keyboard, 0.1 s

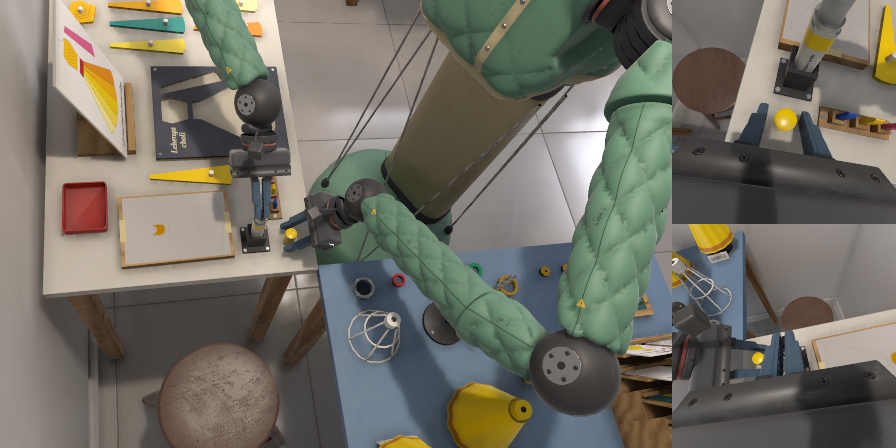R 78 1029 492, 14 63 -76, -98 0 -18, 5. L 147 1142 491, -63 77 -11, -18 0 98, 42. Camera 1171, 20 89 41, 98 -22 0

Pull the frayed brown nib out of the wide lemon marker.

R> r7 x5 L> d4 r8 w1
